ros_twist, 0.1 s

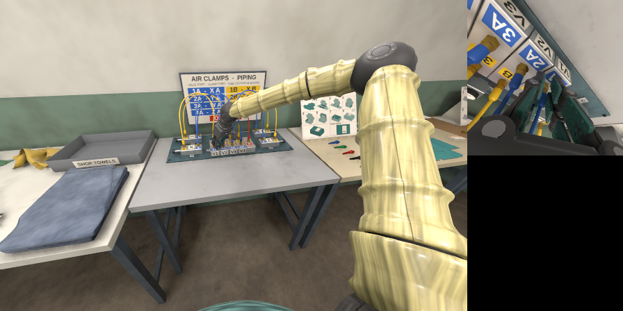R 876 -176 76, 43 21 -88, -44 90 0, 13. Base. Head -18 34. Camera 134 -29 511, 78 -26 -57, -32 -95 0

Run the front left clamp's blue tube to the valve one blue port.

twist: {linear: {x: 0.000, y: 0.000, z: 0.000}, angular: {x: 0.00, y: 0.00, z: 0.00}}
gripper: {position: 0.027}
cmd_vel: {linear: {x: 0.000, y: 0.000}, angular: {z: 0.00}}
head: {pan: 0.00, tilt: 0.00}
